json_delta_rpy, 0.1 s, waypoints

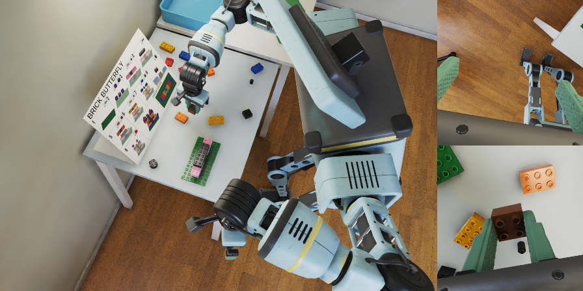R 477 -202 838, 0 -1 -100, 85 -53 0, 30. L 385 355 1177, 0 0 -100, 0 -100 0, 110. Base. Camera 458 553 2023, -6 -45 -89, -100 2 5

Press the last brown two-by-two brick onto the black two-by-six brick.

{"right": {"position": {"x": -13.9, "y": 79.5, "z": 20.1}, "rotation": {"roll": 0.1, "pitch": 0.3, "yaw": 4.7}, "grip": 0.16}, "left": {"position": {"x": -0.2, "y": 0.3, "z": -1.5}, "rotation": {"roll": 0.0, "pitch": -0.1, "yaw": 0.0}}, "base": {"forward": 0.0, "left": 0.1, "turn_left": 0.0}}
